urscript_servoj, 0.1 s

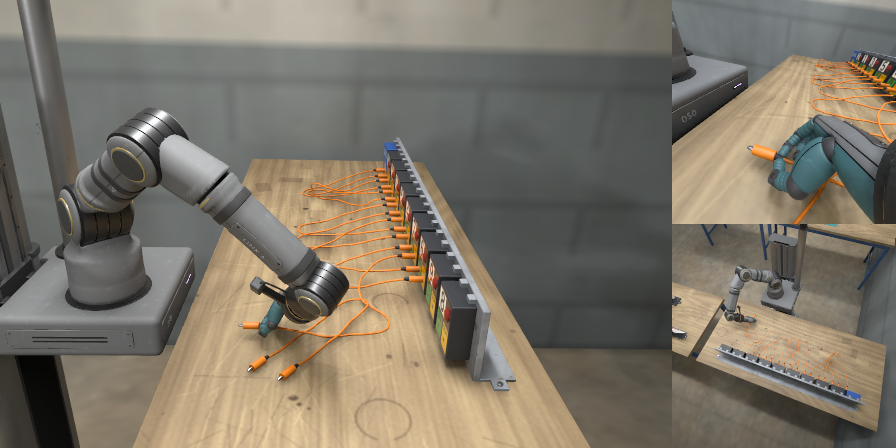R joints 49 47 28 94 7 82 -94, 351 -85 875, -57 6 -82, 15 99 -4, 0, tips 15 28 91, 16 43 92, 6 36 59. Torso joints 539. Base. Camera 440 -879 1422, 4 92 -40, 100 -3 3
servoj([0.8618, 0.8222, 0.4967, 1.6338, 0.1259, 1.4374, -1.6368])
rq_move(255)
set_thumb([0.015, 0.028, 0.091])
set_index([0.016, 0.043, 0.092])
set_middle([0.006, 0.036, 0.059])
set_torso([0.539])
set_base([0.000, 0.000, 0.0000])

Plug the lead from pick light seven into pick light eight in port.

servoj([0.9448, 0.7040, 0.4948, 1.7000, 0.2853, 1.3936, -1.5051])
set_thumb([0.015, 0.032, 0.089])
set_index([0.016, 0.039, 0.089])
set_middle([0.005, 0.036, 0.057])
